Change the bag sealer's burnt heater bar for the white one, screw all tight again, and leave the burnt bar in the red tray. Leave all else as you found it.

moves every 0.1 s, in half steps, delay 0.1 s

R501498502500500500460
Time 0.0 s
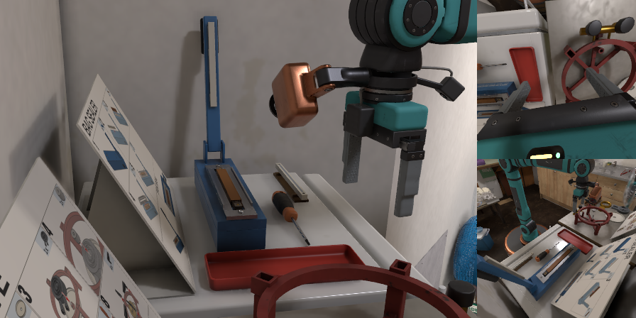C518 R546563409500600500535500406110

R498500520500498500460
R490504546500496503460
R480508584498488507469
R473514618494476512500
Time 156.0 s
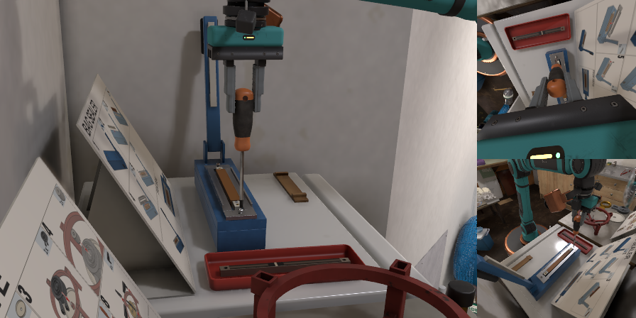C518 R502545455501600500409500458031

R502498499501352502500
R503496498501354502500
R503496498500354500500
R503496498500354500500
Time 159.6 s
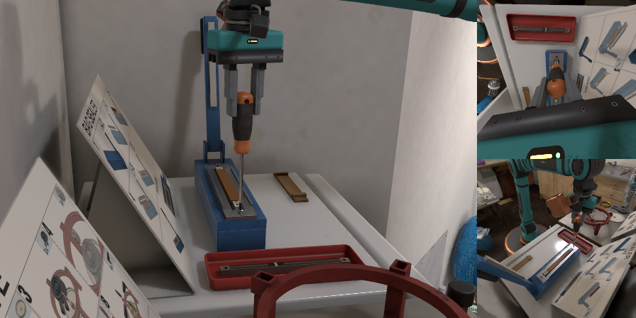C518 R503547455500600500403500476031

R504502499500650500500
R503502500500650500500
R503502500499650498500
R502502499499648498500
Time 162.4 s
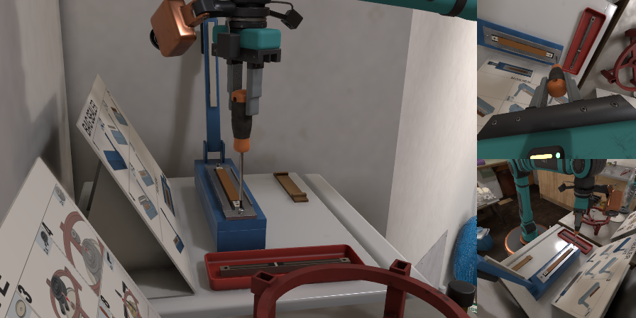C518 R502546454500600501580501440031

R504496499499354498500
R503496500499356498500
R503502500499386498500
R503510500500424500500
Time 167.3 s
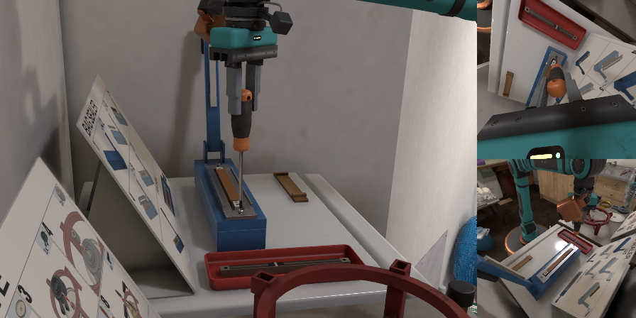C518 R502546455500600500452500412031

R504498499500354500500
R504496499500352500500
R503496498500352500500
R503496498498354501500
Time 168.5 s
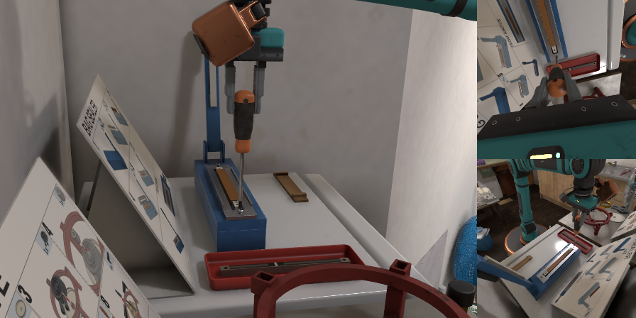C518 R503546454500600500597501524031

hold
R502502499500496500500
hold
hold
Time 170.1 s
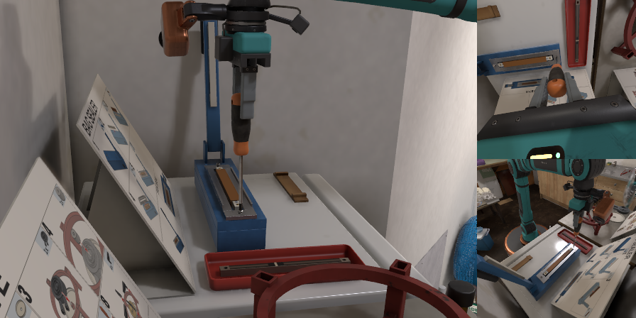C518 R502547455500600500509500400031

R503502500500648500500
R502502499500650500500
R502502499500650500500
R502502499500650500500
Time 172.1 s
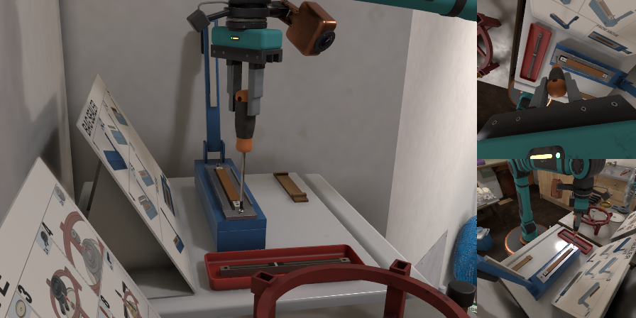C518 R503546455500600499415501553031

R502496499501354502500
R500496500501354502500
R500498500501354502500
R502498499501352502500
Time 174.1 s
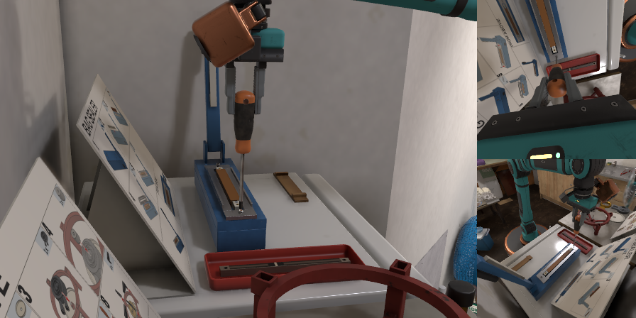C518 R503546454500600500597500524031

hold
hold
hold
hold
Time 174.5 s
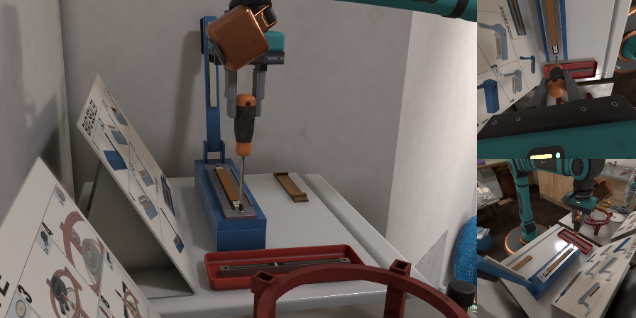C518 R503547454500600500595500531031

R502502499500546500500
R502502499500592500500
R500502500500632500500
R500502500500644500500
R500502500500648500500
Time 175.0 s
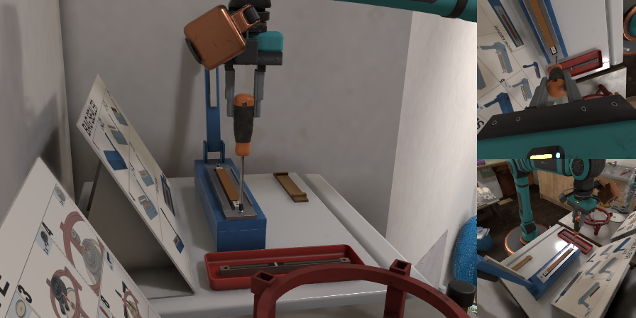C518 R502547454500600500599500485031

R503502500500648500500
R503502500500650500500
R503502500500650500500
R503502500500650500500
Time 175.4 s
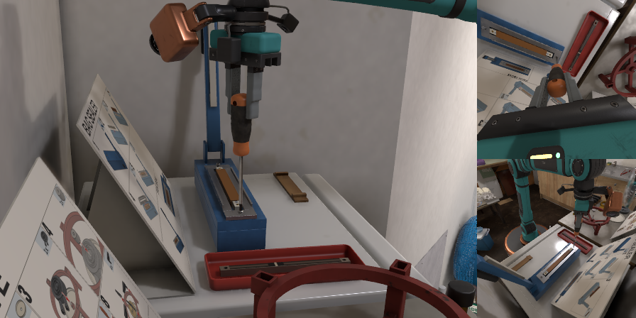C518 R502547455500600500557500418031

R503502500500650500500
R503502500500650500500
R504502499500650500500
R504502499500648500500
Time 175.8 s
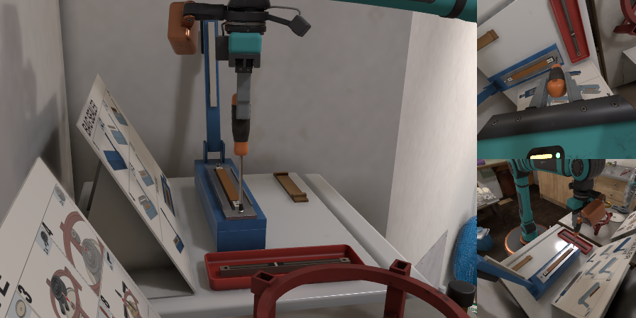C518 R502547455500600500479500402031

R503502498500648500500
R503502498500650500500
R502502499499650498500
R502502499499650498500
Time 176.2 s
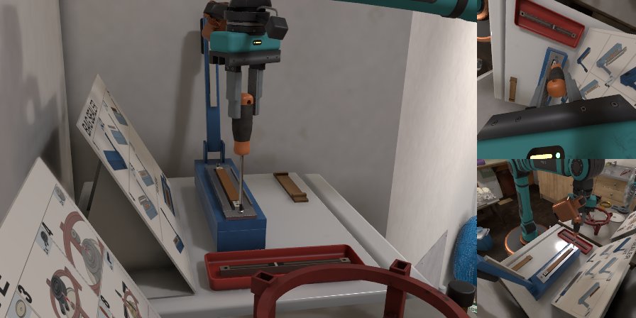C518 R503547455500600500414500448031

R503502500500650500500
R503502498500650500500
R503502498500650500500
R503502498500648500500
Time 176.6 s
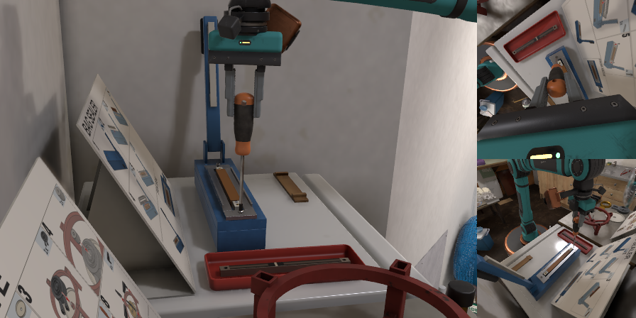C518 R503547455500600500404500527031

R502502499498648501500
R502500499498644501500
R503496500498614501500
R503488500500570500500
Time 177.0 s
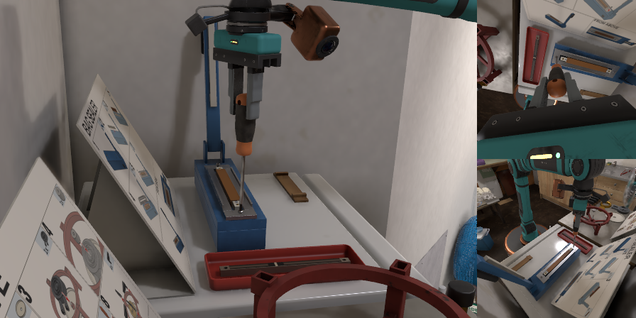C518 R503547454500600500452500588031

R503488500500496500500
R503488500500430500500
R503492500500382500500
R503496500500362500500
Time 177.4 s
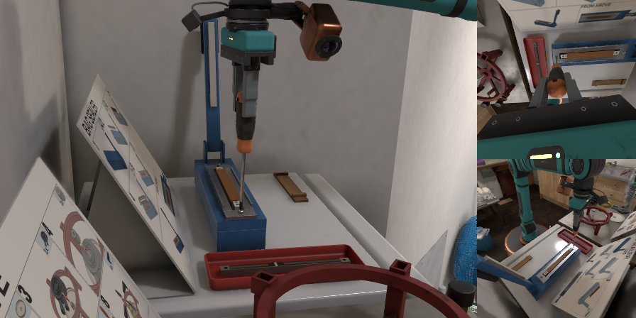C518 R503546455500600500450500587031

R503496500501356502500
R502496499501354502500
R502496499501352502500
R502496499501352502500
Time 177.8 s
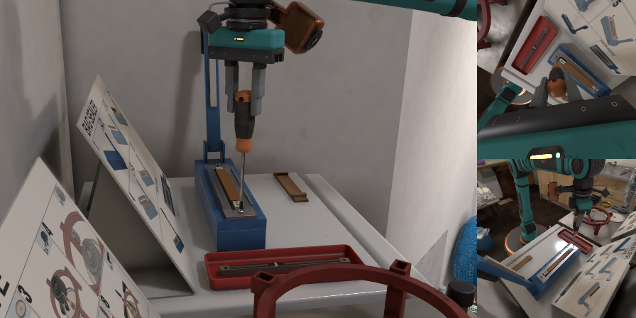C518 R503546455500600500403500526031

R502498499501352502500
R502498499501354502500
R502498499501354502500
R502496499500354500500
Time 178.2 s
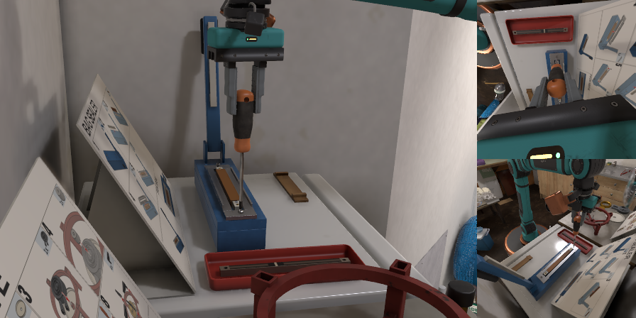C518 R503546455500600500415500447031

R502496499500352500500
R502496499500352500500
R502498499501352502500
R502496499501354502500
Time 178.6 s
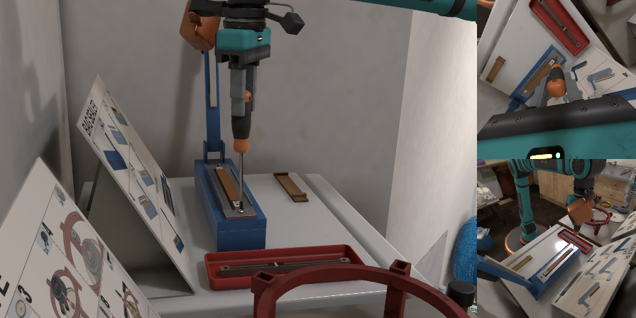C518 R502546455500600500481500402031

R502496499500354500500
R503496498500354500500
R503498498500352500500
R504498499500352500500
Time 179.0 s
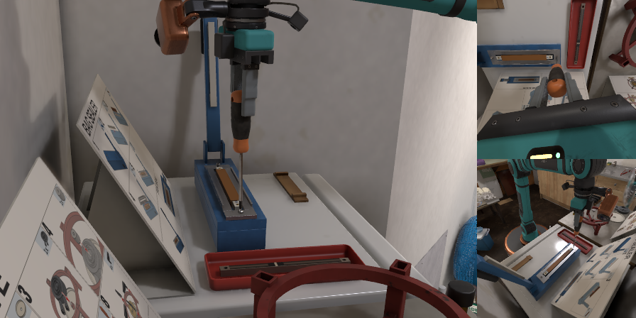C518 R502546454500600501558500419031

R504496499500352500500
R504496499500354500500
R503498498499356498500
R503502498499386498500
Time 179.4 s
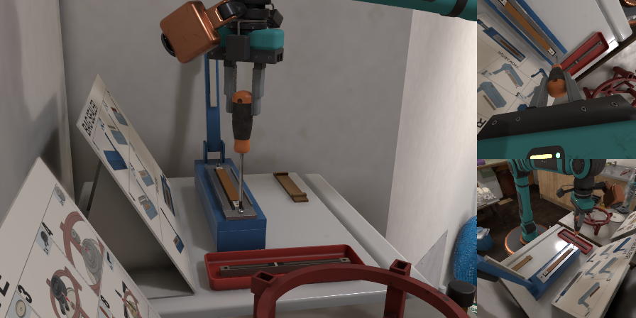C518 R502546454499600500599501487031

R502510499500424500500
R503510500500462500500
hold
hold
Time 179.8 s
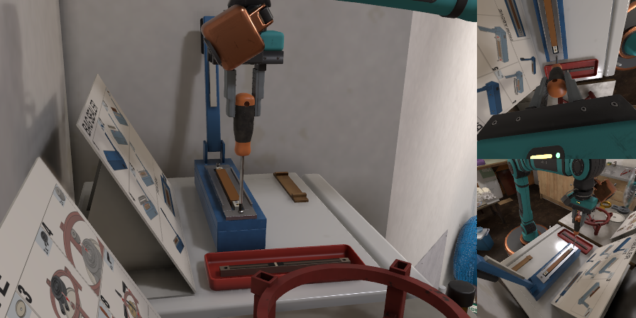C518 R503547454500600500596500530031

hold
hold
R502502499500548500500
R502504499500594500500
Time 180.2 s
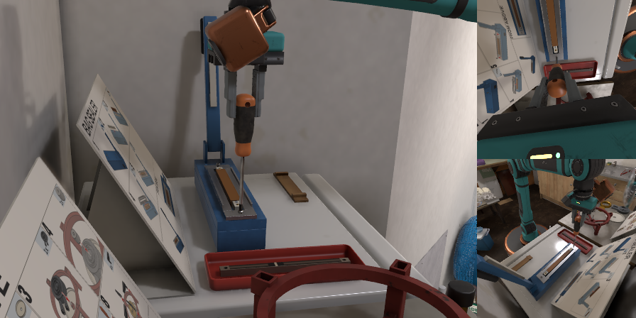C518 R503547454500600500596500528031

R500504500500634500500
R500504500500646500500
R501504502500650500500
R503504500500652500500
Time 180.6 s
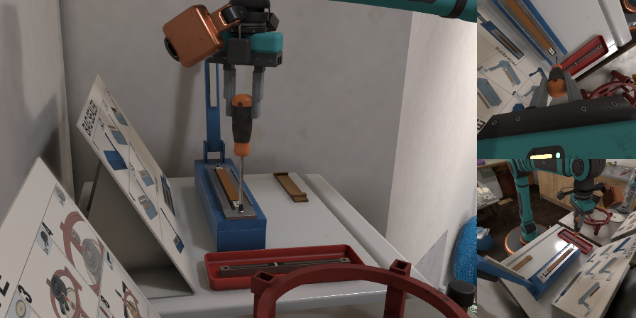C518 R502547454500600500589500455031

R503504500500652500500
R503504500500652500500
R503504500500652500500
R503504500500646500500
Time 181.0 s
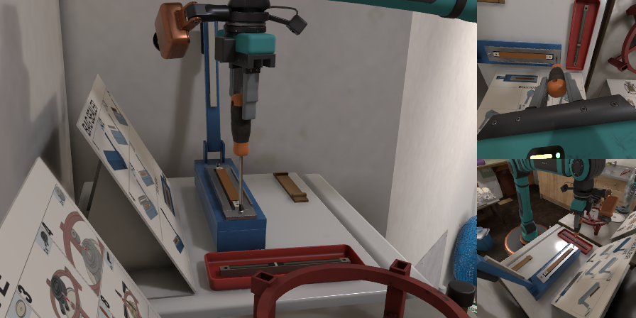C518 R502547455500600500527500404031

R503504500500608500500
hold
R502504499500526500500
hold
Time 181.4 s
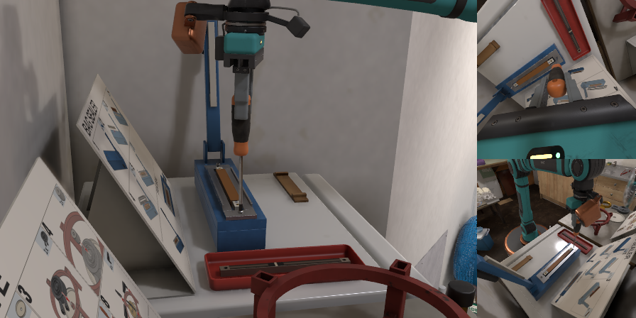C518 R502547455500600500483500402031

hold
hold
R502500499500492500500
R502498499500482500500
R502496499500482500500
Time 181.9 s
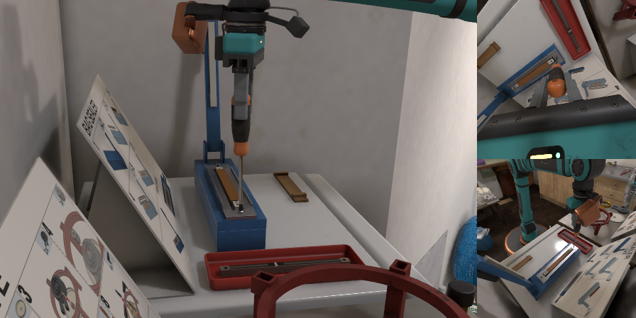C518 R502547455500600500485500401031

R503494500
R504482499
R502468503500494500500
R498456520500476500500
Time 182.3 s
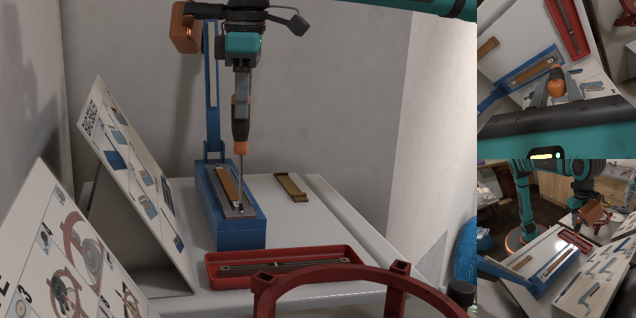C518 R502546455500600500490500400031

R492452542500450500500
R486458570500422500500
R482464588502400499500
R480472597502388499500
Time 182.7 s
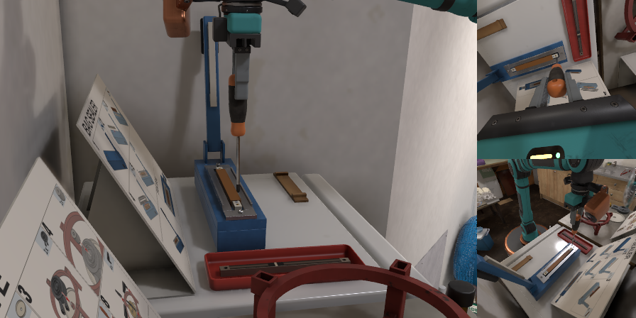C518 R500539464500600500525500403031

R478478601502382496500
R479482603502380496500
R482486603503378498500
R482488603502378499500
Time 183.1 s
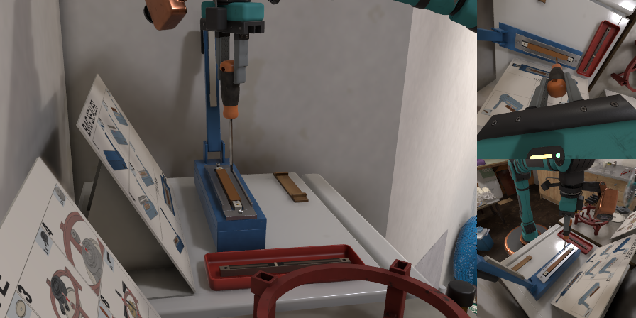C518 R496536480501600502579500439031

R483490602502378499500
R485492604502378499500
R485494604503378498500
R485498604503378498500
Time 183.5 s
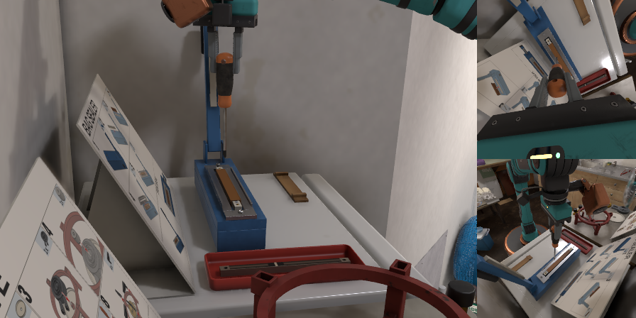C518 R493535497500600503600500502031

R485502601503384498500
R490508584502404499500
R493514562502428499500
R497514535502456499500
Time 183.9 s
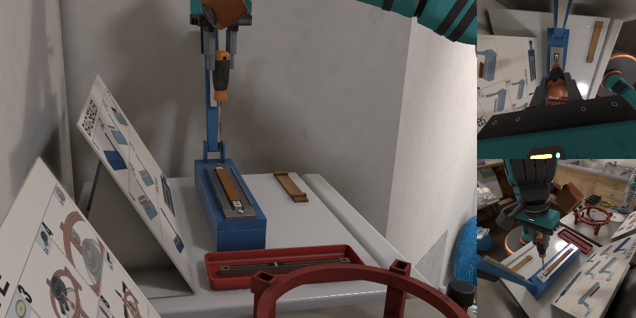C518 R491537511499600503583499556031

R500514516
hold
R503504500
hold
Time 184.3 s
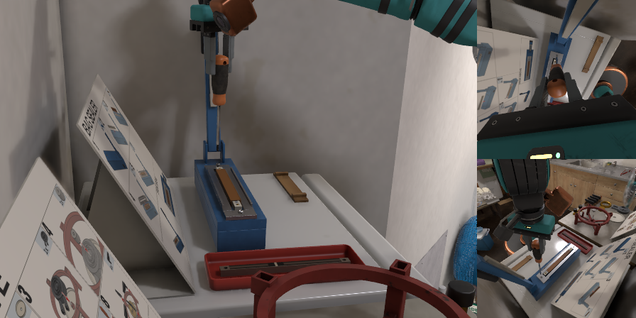C518 R490539513499600504577498564031

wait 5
R505496496
hold
hold
hold
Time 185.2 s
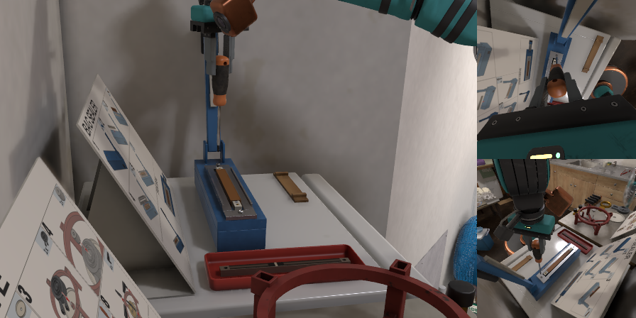C518 R490539513500600504577498564031

R503496500
hold
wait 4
R503514498
R503530498
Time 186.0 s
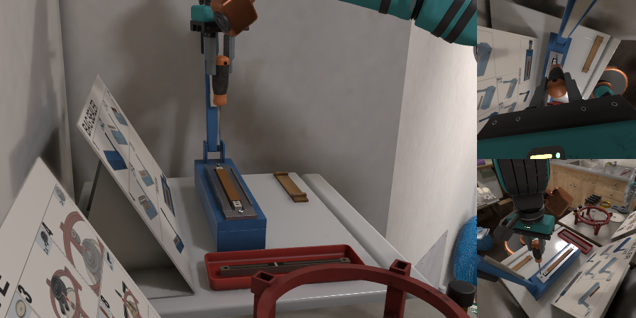C518 R490539513499600504577498564031

R502538499
R503530500
R503522500
R504516499
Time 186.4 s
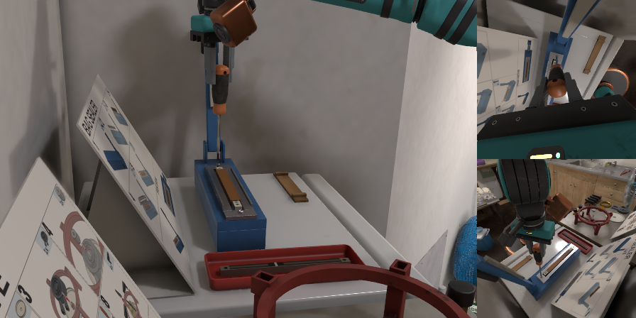C518 R490545513500600504577498564031

hold
hold
R502500499
hold
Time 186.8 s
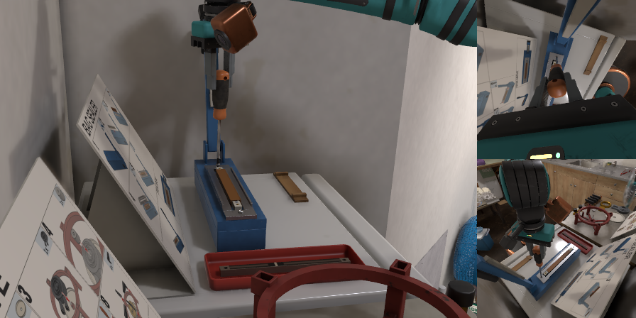C518 R491547513499600504577498564031

hold
R502500499498544501500
R502500499498588504500
R502500499499626506500
